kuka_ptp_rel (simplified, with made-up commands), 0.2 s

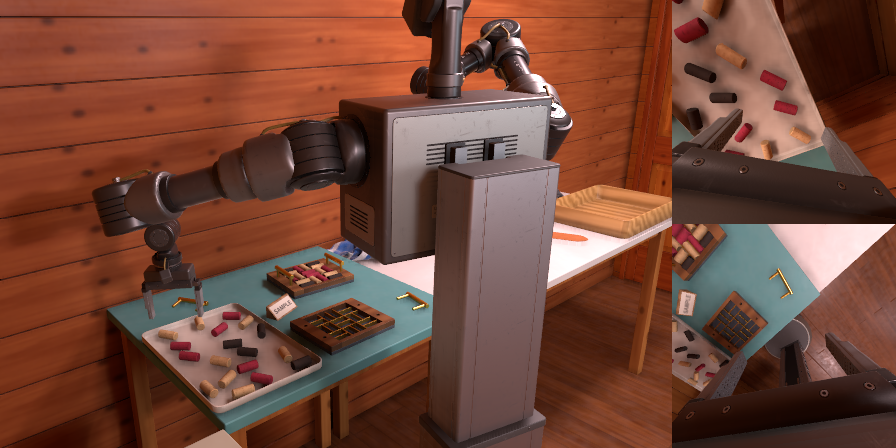R joints 120 26 -113 137 -65 12 -146, 380 -181 352, 0 0 -100, -27 -96 0, 110. L joints 61 56 -76 83 -77 -12 87, 488 457 114, -1 -4 -100, 44 90 -4, 110. Torso joints 915. Base. Camera -851 641 766, 86 -40 -32, -43 -90 -1

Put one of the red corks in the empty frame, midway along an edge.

R: PTP_REL {A1 -0.05, A2 -0.02, A3 -0.02, A4 0.01, A5 0.01, A6 -0.08, A7 0.02}
L: PTP_REL {A1 1.93, A2 -1.12, A3 -2.64, A4 -0.69, A5 0.48, A6 -0.50, A7 -1.50}
